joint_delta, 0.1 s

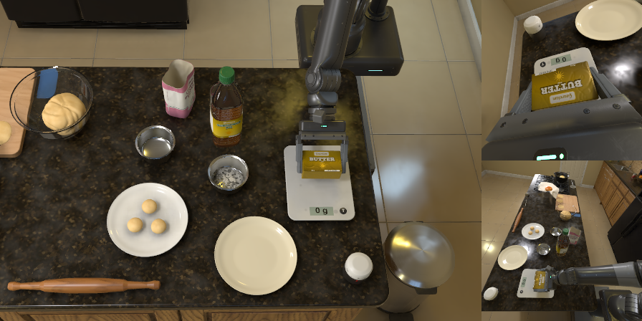R joints 27 14 10 127 138 19 29, 634 -131 989, 82 0 -57, -1 -100 0, 99. Camera 1320 -388 2213, -50 4 -86, 2 100 3

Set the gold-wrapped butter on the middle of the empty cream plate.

R502500501498496500503498
